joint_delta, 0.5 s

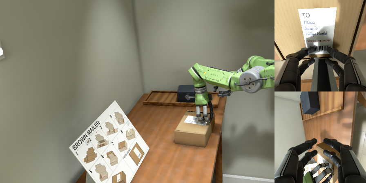R joints 4 -55 29 121 14 -52 -166, 398 -219 941, 77 -5 -64, -64 4 -77, 16, tips 19 -16 146, 18 17 147, -18 16 146, -18 -16 146. L joints -31 -2 58 35 45 -122 154, 440 -32 866, -14 2 -99, -16 -99 0, 30, tips 19 24 147, 18 -22 147, -18 -23 147, -18 23 146. Torso joints 790. Base. Camera 210 1389 1638, 36 -85 -38, -93 -34 -12

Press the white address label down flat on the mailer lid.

R500501501500500498501499t500500500i500499500m500500500r500500500 L502501499477519489519508t499501500i500492503m500500500r500500500 B500500500
